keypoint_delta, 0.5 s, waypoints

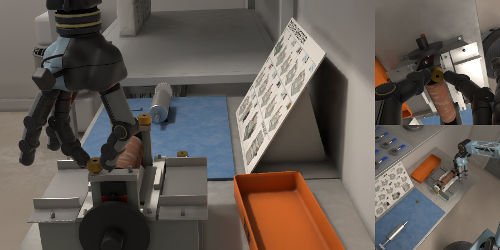R -147 304 715, 1 100 0, -91 0 41, 19, tips 0 -22 175, 30 98 175, 0 20 178, -30 95 176. Camera 503, -1 35 94, 100 4 0

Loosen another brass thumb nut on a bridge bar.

R499499500511500494488500506t500493500i500514492m500507500r500516491
